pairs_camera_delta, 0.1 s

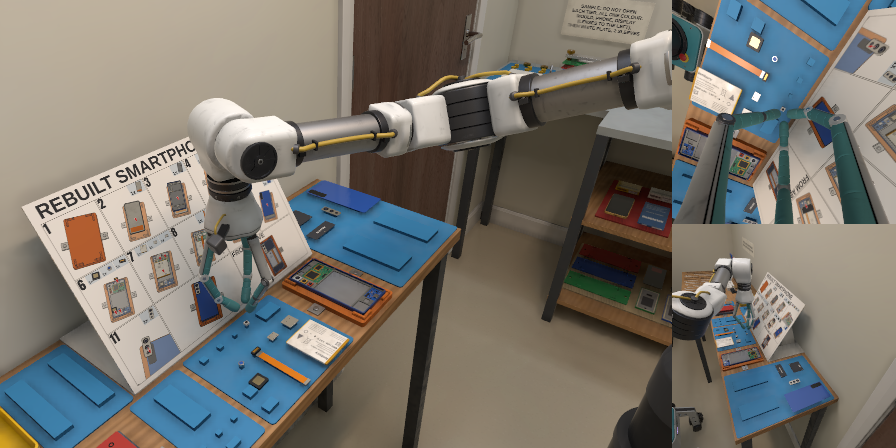R -149 126 834, -1 84 54, -82 -32 48, 11, tips 0 -13 200, 10 6 200, -10 6 200. Base. Camera 612, 1 -84 -54

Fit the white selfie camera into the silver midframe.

position x=+2 y=+5 z=+2 rotation rx=+0.0 ry=-0.1 rz=+0.1 grip=+1 thumb thumb_x=+0 thumb_y=+0 thumb_z=+0 index index_x=+0 index_y=+0 index_z=+0 middle middle_x=+0 middle_y=+0 middle_z=+0 | base forward=+0 left=+0 turn_left=+0.0
